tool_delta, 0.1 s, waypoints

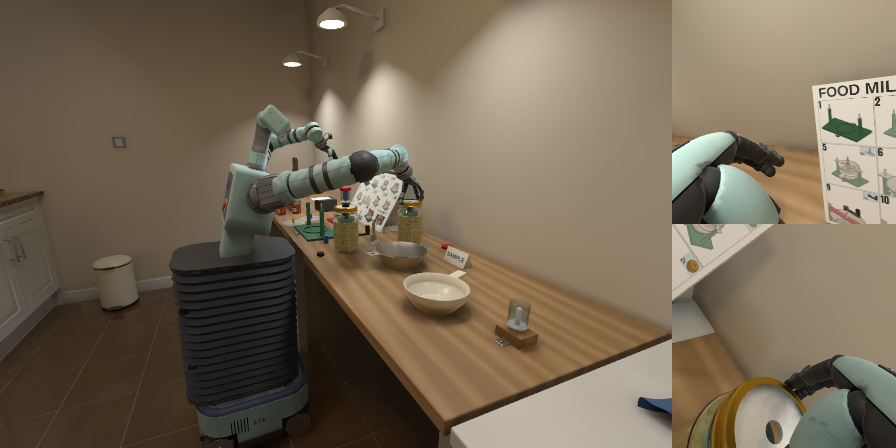R 294 234 1246, 0 100 1, 84 -1 55, 81, tips 13 -13 102, 18 90 104, 3 90 105. L -9 109 1681, 33 94 -11, -34 0 -94, 81, tips 13 10 103, 18 -89 104, 3 -90 105. Base. Camera 1210, -1 25 97, 100 2 0

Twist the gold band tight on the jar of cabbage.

R500499501500500500490t500528505i499483504m500490501 L500500500499499501500t500500500i500500500m500500500 B500501500
